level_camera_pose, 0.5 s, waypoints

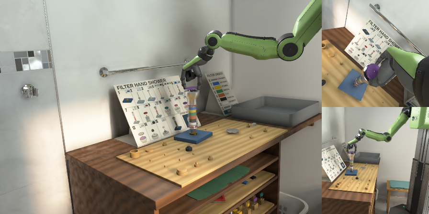R 124 181 1242, 0 100 0, -81 0 59, 34, tips 13 14 125, 15 81 125, 7 45 62, -10 43 56. Base. Camera 427, -1 21 98, 100 6 0
R531545560500600500419500559034t500500500i500500500m500500500r500500500 B500500500

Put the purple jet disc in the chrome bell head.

R531546560500600500419500559035t500499500i500502500m500499501
